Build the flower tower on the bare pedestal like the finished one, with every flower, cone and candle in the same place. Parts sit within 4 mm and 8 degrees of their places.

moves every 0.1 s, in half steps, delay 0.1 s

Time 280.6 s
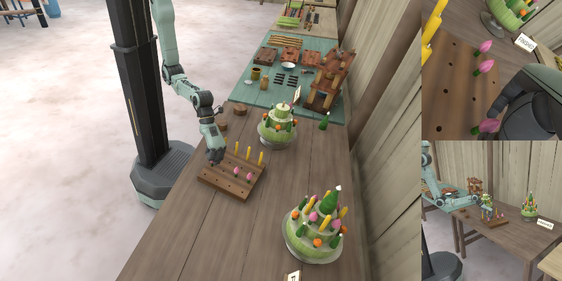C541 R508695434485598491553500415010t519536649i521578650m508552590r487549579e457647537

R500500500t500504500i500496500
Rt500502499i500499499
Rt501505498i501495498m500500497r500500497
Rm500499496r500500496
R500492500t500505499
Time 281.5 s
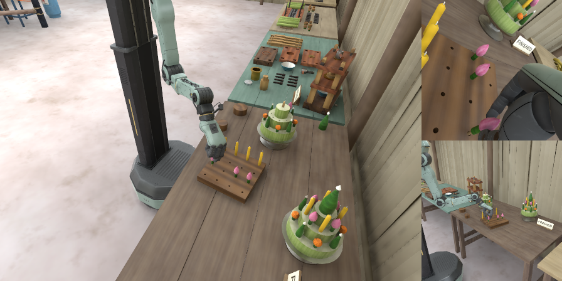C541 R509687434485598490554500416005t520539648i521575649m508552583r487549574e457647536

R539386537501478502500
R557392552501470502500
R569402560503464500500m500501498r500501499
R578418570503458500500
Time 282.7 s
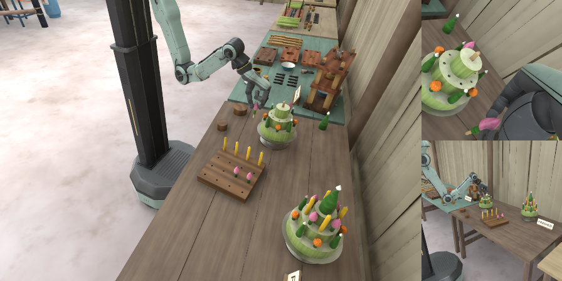C541 R560651478498598481600501495005t520540648i521575649m508553578r487551571e478641531

R595500588502446499500
R584504578503452497500
R571508566503460497500
R547514544502474499500
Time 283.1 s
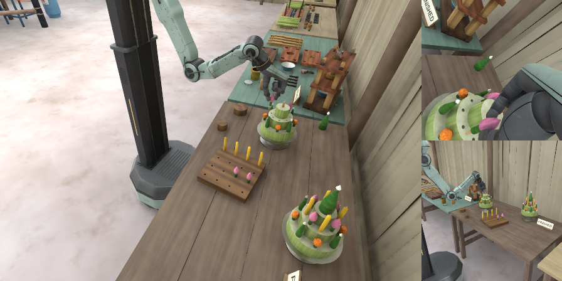C541 R578651494504598482596501529005t520540648i521575649m508553578r487551571e487637531

R525520523500486497500
R511516509
R503506503502498499500
hold
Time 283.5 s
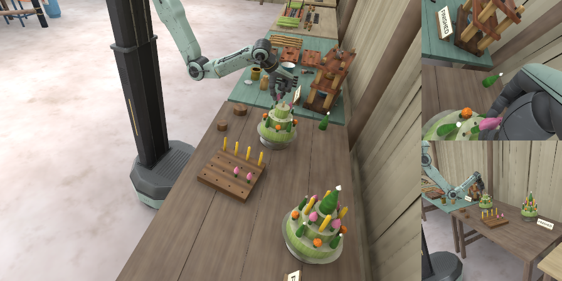C541 R586654500507598483591500541005t520540648i521575649m508553578r487551571e490636531

hold
R497502497502500496500
R496502495503500495500
R496502495503500495500
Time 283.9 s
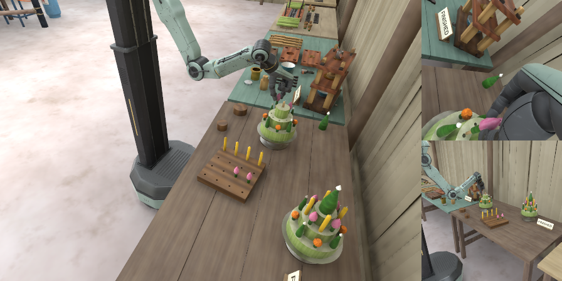C541 R586655500509598484591499541005t520540648i521575649m508553578r487551571e489636531

R497502497502500493500
R499508498
R500514500502500499500
R500518500
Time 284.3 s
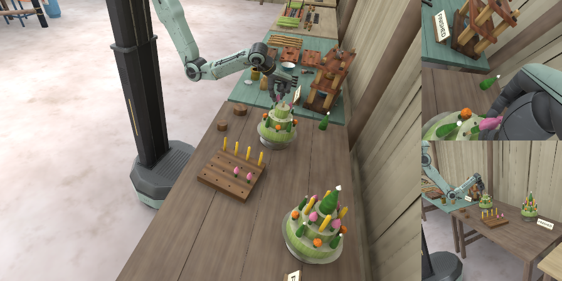C541 R585656499512598486591495541005t520540648i521575649m508553578r487551571e487637531

R500520500
R500520500
R500518500t501503499i500497500
R500514500t500501500i500499500
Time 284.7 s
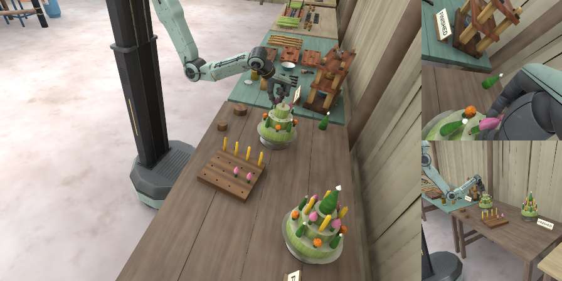C541 R585660499512598486591494541005t520540648i521575649m508553578r487551571e486638532

R500512500t500499500i500501500
hold
Rt500499500i500501500
Rt500499500i500501500
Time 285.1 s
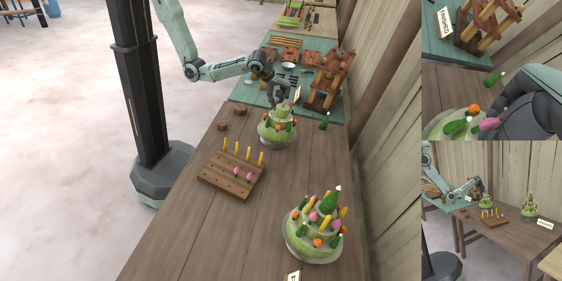C541 R585663499512598486591494541007t520538648i521576650m508553578r487551571e485639533

Rt500497500i500503500
Rt500496500i500503500
Rt500495500i499503500m500500502r500499502
Rt500495500i499502500m500499506r500498505
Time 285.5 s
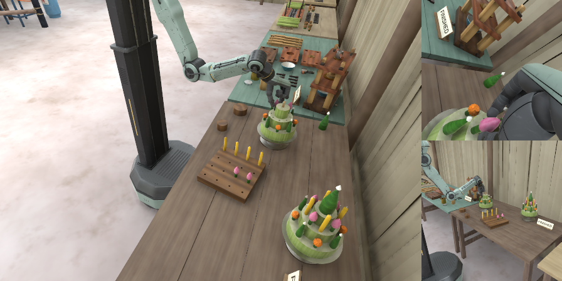C541 R585663499512598486591494541012t520535648i521580650m508553578r487551571e485639533

R500498500m500500507r500499506
R500490500m500500506r500499506
R499474498m499500505
R493446488500506500500m499500503r500500503
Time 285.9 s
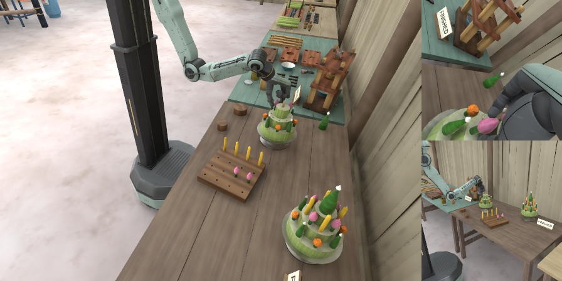C541 R585660499513598486591494541017t519531648i520581650m508552587r487548578e486638532

R484426472501516502500m500500503
R465432443504532502500r500500501
R450452416505546503500t500499500i500501500
R440476398507554505500
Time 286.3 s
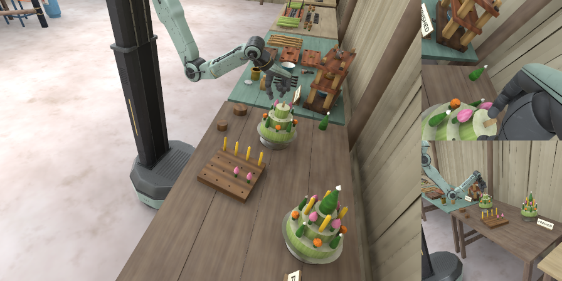C541 R577646487508599486598494519017t519531648i520582650m508552589r487549580e486637527

R436492390507560505500
R433500386505562503500
R433502386506562500500
R433508386506562500500
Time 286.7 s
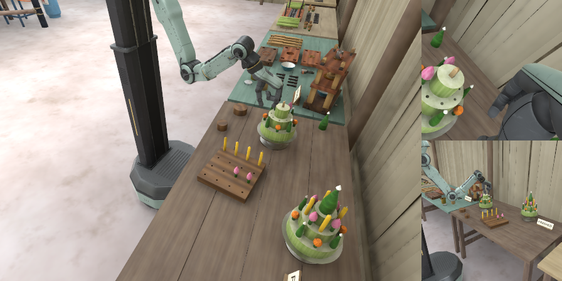C541 R564645466502599489598496479018t519530648i520582650m508552589r487549580e482637524

R433518386506562500500
R438542393506558500500
R440566398504556499500
R445584407504552499500
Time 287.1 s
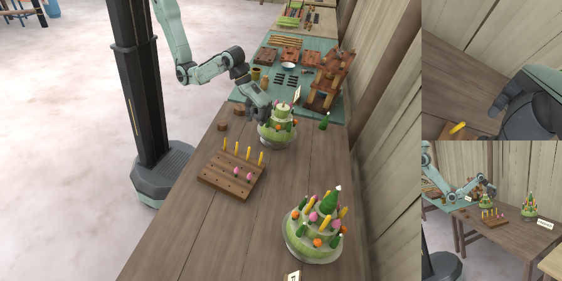C541 R549652442499600496578498437018t519530648i520582650m508552590r487549580e477637519

R449592415502546499500
R450594419502544499500
R455588428502540499500
R469562451499528498500
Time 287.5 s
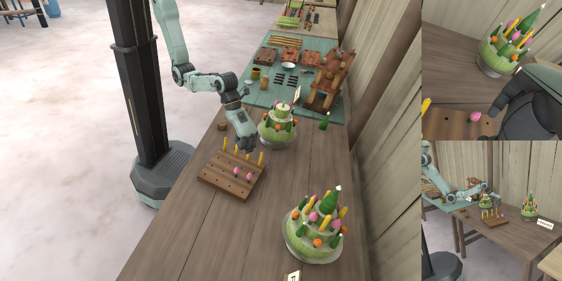C541 R537671424499600500551501414018t519530648i520582650m508552590r487549580e473637516

R484534474499514498500
R494516490497506500500
hold
hold
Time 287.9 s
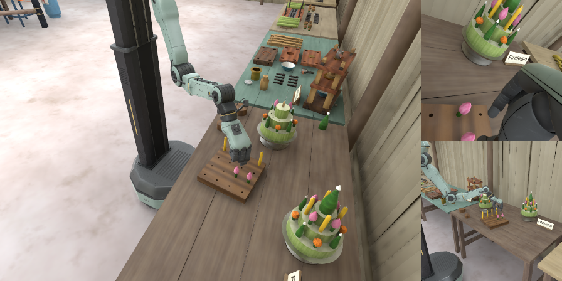C541 R534678418500600500541500409018t519530648i520582650m508552590r487549580e472637515

R501500502500500500500
R500502500
R500508500
R500516500
R500536500
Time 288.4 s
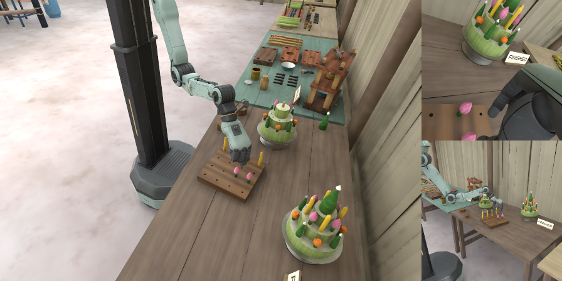C541 R534679418500600500541500409018t519530648i520582650m508552590r487549580e472637515

R498554501
R498564501
R500560500t500501500
R500542500t500504500i500496500
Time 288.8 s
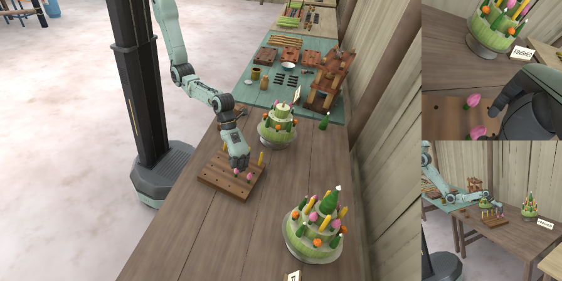C541 R534689418500600500542500409018t519530648i520582650m508552590r487549580e471638516

R501522502
R500508503t500504500
Rt500503500i500496500
R500500500t500503500
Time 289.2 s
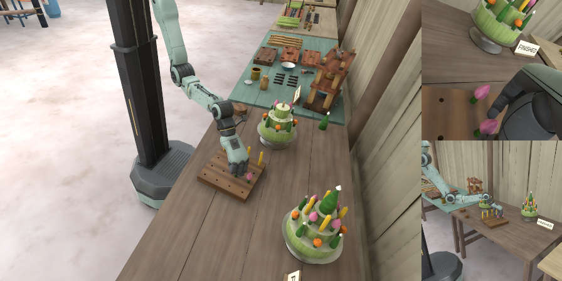C541 R534696418500600500541500409013t519534648i520579650m508552590r487549580e471638517

Rt500503500i500496500
Rt500503500i501496500
Rt500499500i500498500
R500498500t500502499i500498499m500500499r500500499
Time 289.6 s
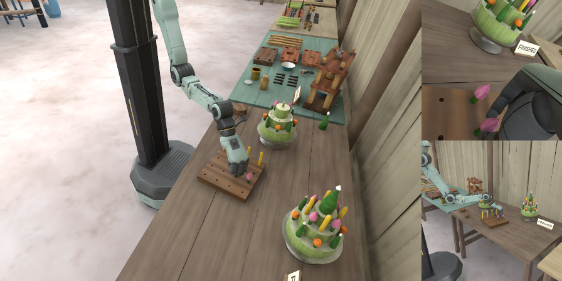C541 R534696418500600500541500409008t520537649i521575650m508552590r487549580e471638517

R500492500t500505499i500496499m500500496r500500496
R500478500
R501450502t501506499m500500496r500500496
R504422505i501495499m500500496r500500497
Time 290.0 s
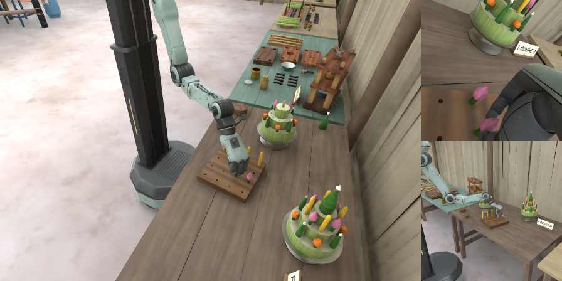C541 R534693418500600500541500409007t519537648i521575650m508552586r487549577e471638517

R514400520m500500496r500500497
R525390536m500500496r500500497
R538394554t501505499m500500497r500501497
R547402568
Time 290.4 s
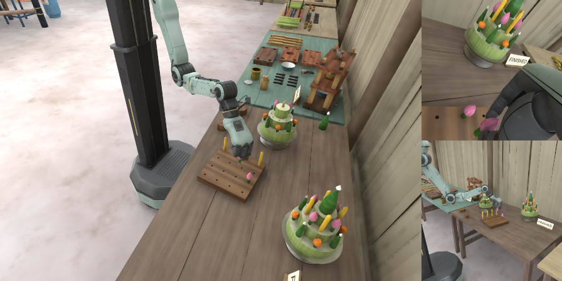C541 R537673422501600499541499409006t519538648i521574650m508552582r487549573e473638517

R553410578
R555420584t501505499i500495499m500501499r500501499
R562438592
R568460599
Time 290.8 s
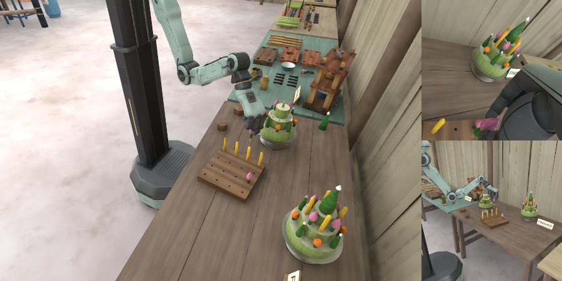C541 R550651441501600499541499409006t520539648i521574650m509553579r487550570e482636522

R572480604
R572494604
R571500603501500502500
R567504601
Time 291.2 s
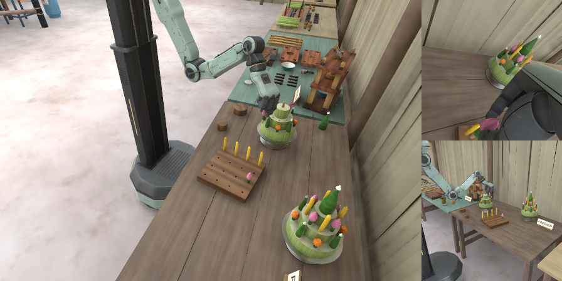C541 R564647461500600499541499409006t520539648i521574650m509553579r487550570e488636528

R560518590
R550532575
R533534548
R515528524
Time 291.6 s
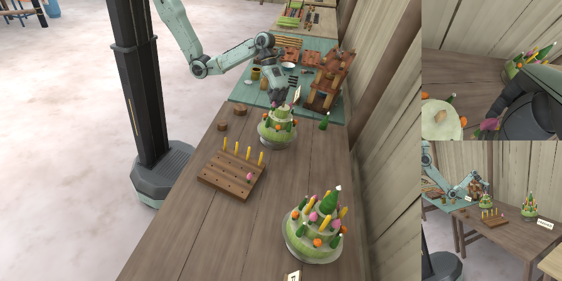C541 R579652482499600499541500409006t520539648i521574650m509553579r487550570e493636538

R504516507
R500504500
hold
hold
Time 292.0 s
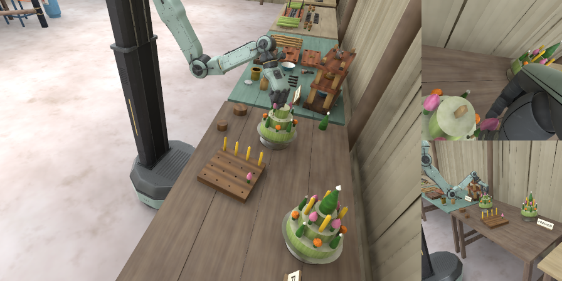C541 R580655484500600500541500409006t520539648i521574650m509553579r487550570e493636539

R501502502496500498500
R501506504493500495500
R501510504495500497500
R500514500
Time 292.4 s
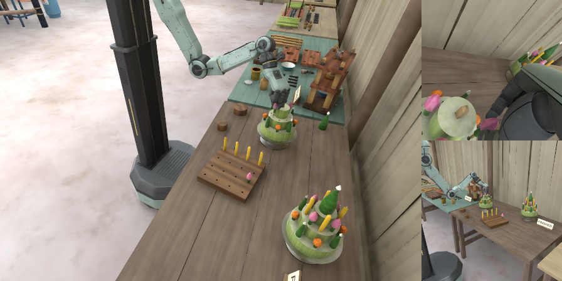C541 R580656484502600497541496409006t520539648i521574650m509553579r487550570e491638540

R500518500
R500520500
R500520500
R500518500t501504499i500496499
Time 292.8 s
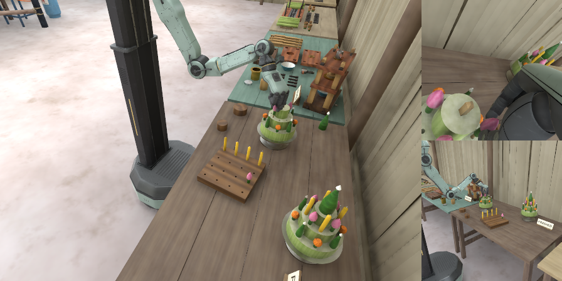C541 R580660484501600496541496409006t520539648i521574650m509553579r487550570e490639541

R500514500t500501500i500499500
R500510500t500499500i500501500
R500506500
Rt500499500i500501500
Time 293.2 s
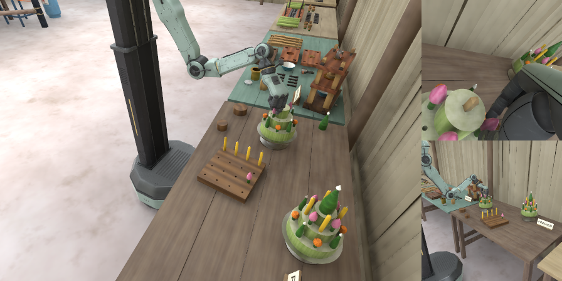C541 R580662484501600496541496409007t519538649i521574650m509553579r487550570e489639541

Rt500499500i500501500
Rt500497500i499503500
Rt500494500i499507500m500500502r500499503
Ri499506500r500498506
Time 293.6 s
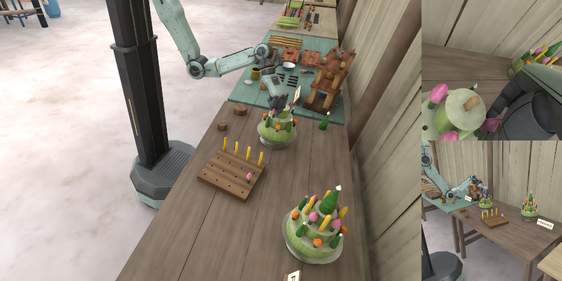C541 R580663484501600496541496409009t519536649i521576650m509553579r487550570e489639541

Rm500497505r500499506
Rm499498505r500499506
R500498500m499499505
R500488500t500499500
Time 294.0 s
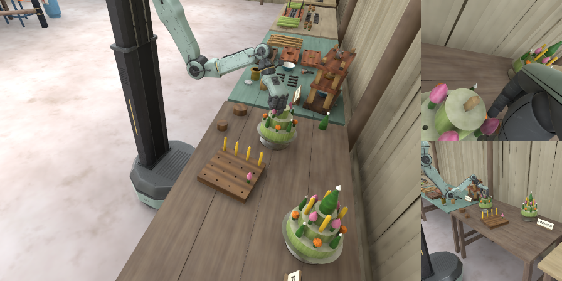C541 R580663484501600496541496409016t519531648i520582650m508551584r487549577e489639541

R497476497m500500503r500500501
R493456485500498500500
R486442468m500501502
R474452435501498502500m500501502
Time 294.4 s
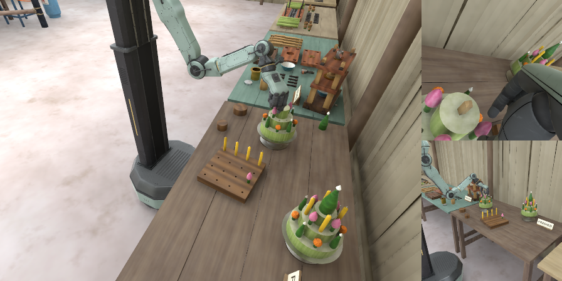C541 R580657483502600496542496409017t519531648i520583650m508551588r487548579e490638540

R462476409503496500500
R454490392503494500500m500501501
R450496385501494502500
R449500384500494500500
